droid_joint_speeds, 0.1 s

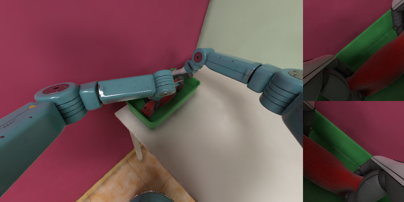R joints 90 23 -91 55 96 -53 -14, 651 -132 833, -16 -3 -99, 72 68 -13, 20, tips 15 29 125, 21 64 126, 4 64 125. L joints 82 3 -85 83 43 -102 121, 532 -9 834, -4 -16 -99, -72 -68 14, 22, tips 15 -28 125, 21 -63 125, 4 -65 125. Torso joints 243. Base. Head 0 50. Camera 171 0 1292, 64 0 -77, 0 -100 0

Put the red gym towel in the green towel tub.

[-0.01, 0.03, 0.02, 0.04, 0.00, 0.04, 0.00, 0.73, 0.000, 0.000, 0.000, 0.000, 0.010, 0.004, 0.000, 0.000, 0.000, 0.00, -0.01, -0.02, 0.00, -0.04, -0.02, 0.05, 0.72, 0.000, 0.014, 0.004, 0.000, -0.016, 0.001, 0.000, 0.000, 0.000, 0.000, 0.000, 0.000, 0.00, 0.00, 0.00]
